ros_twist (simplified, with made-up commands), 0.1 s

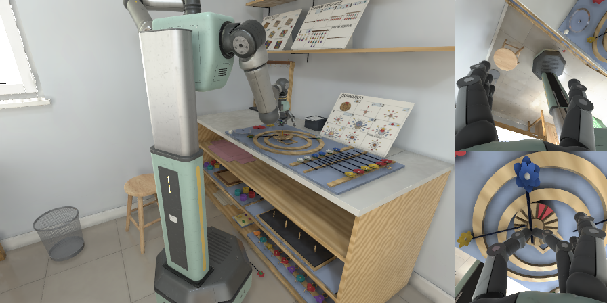R 582 -202 906, 11 -1 -99, 40 -92 5, 0, tips 0 -9 145, 23 78 145, 0 9 146, -23 78 145. L 411 331 1264, 0 0 -100, 0 -100 0, 126, tips 0 76 145, 23 -74 147, 0 -74 147, -23 -74 147. Base. Camera -782 -695 1308, 77 50 -38, 54 -84 -2

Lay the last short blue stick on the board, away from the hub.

right_twist: {linear: {x: -0.025, y: -0.161, z: 0.003}, angular: {x: -0.05, y: 0.03, z: 0.24}}
right_gripper: {position: 0.000}
right_thumb: {thumb_x: 0.000, thumb_y: 0.000, thumb_z: 0.000}
right_index: {index_x: 0.000, index_y: 0.000, index_z: 0.000}
right_middle: {middle_x: 0.000, middle_y: 0.000, middle_z: 0.000}
right_ring: {ring_x: 0.000, ring_y: 0.000, ring_z: 0.000}
left_twist: {linear: {x: 0.000, y: 0.000, z: 0.000}, angular: {x: 0.00, y: 0.00, z: 0.00}}
left_gripper: {position: 0.126}
left_thumb: {thumb_x: 0.000, thumb_y: 0.000, thumb_z: 0.000}
left_index: {index_x: 0.000, index_y: 0.000, index_z: 0.000}
left_middle: {middle_x: 0.000, middle_y: 0.000, middle_z: 0.000}
left_ring: {ring_x: 0.000, ring_y: 0.000, ring_z: 0.000}
cmd_vel: {linear: {x: 0.000, y: 0.000}, angular: {z: 0.00}}
